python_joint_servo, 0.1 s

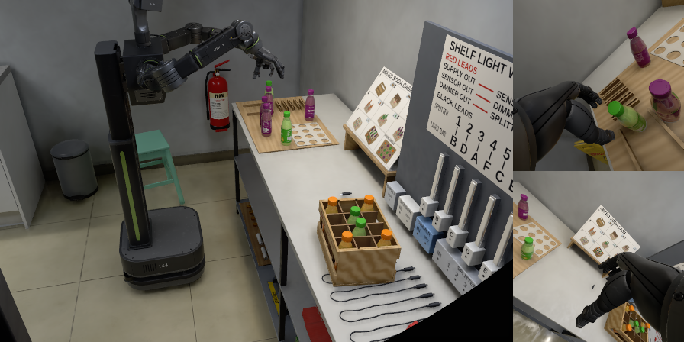R joints 153 71 -127 88 99 -78 14, 499 -440 1253, 0 0 -100, 100 -1 0, 81, tips 13 -10 103, 18 89 104, 3 90 105, -11 90 102, -24 88 86. L joints 95 46 -101 80 70 -54 43, 658 261 1006, 0 0 -100, -100 0 0, 50, tips 12 -8 104, 20 -70 105, 6 -71 105, -8 -34 55, -18 -32 49. Torso joints 740. Base. Camera 118 -1973 1806, 18 83 -52, 98 -22 -1
right.servo_j([2.678, 1.241, -2.221, 1.539, 1.722, -1.369, 0.242])
right.gripper.move(0.081)
right.move_thumb(0.013, -0.010, 0.103)
right.move_index(0.018, 0.089, 0.104)
right.move_middle(0.003, 0.090, 0.105)
right.move_ring(-0.011, 0.090, 0.102)
right.move_little(-0.024, 0.088, 0.086)
left.servo_j([1.656, 0.797, -1.756, 1.404, 1.219, -0.951, 0.759])
left.gripper.move(0.050)
left.move_thumb(0.012, -0.008, 0.104)
left.move_index(0.020, -0.070, 0.105)
left.move_middle(0.006, -0.071, 0.105)
left.move_ring(-0.008, -0.034, 0.055)
left.move_little(-0.018, -0.032, 0.049)
torso.move(0.740)
base.move(0.000, 0.000, 0.000)

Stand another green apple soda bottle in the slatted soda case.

right.servo_j([2.683, 1.244, -2.219, 1.545, 1.720, -1.372, 0.246])
left.servo_j([1.658, 0.802, -1.757, 1.411, 1.217, -0.953, 0.762])
left.move_thumb(0.013, -0.008, 0.104)
left.move_middle(0.006, -0.070, 0.105)
left.move_little(-0.018, -0.033, 0.049)
base.move(0.000, 0.000, -0.001)
